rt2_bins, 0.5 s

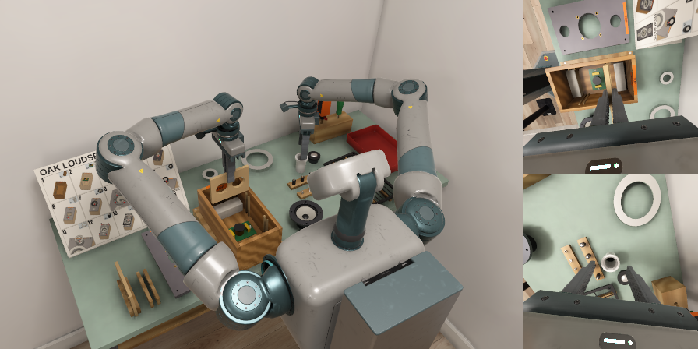R 691 -315 908, 0 0 -100, 89 -46 0, 75. L 562 46 1022, 1 0 -100, 100 5 1, 8. Base. Camera -396 460 1990, 64 -36 -68, -47 -88 2

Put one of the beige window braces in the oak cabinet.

0 128 128 128 128 128 128 106 128 128 86 128 128 128 244 128 128 128
